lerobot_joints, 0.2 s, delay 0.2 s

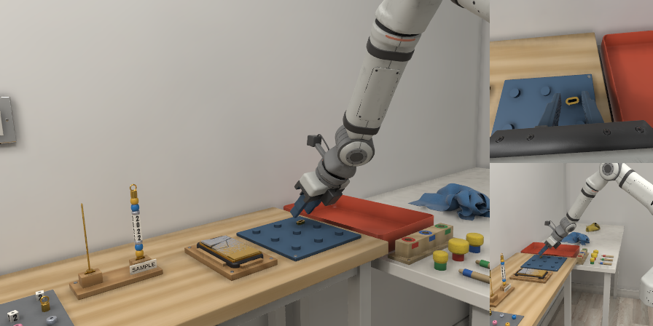R joints 0 51 94 -73 -16 -125, 776 55 45, 62 26 -74, 38 -92 -1, 33. Torso joints 544. Camera -109 401 320, 96 -23 -17, -24 -97 -5
{"j1.pos": 0.4, "j2.pos": 50.5, "j3.pos": 94.2, "j4.pos": -72.9, "j5.pos": -16.2, "j6.pos": -124.6, "grip.pos": 30, "t1.pos": 543.8}

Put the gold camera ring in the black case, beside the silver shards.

{"j1.pos": 0.2, "j2.pos": 53.1, "j3.pos": 92.4, "j4.pos": -70.0, "j5.pos": -16.4, "j6.pos": -127.5, "grip.pos": 30, "t1.pos": 543.8}
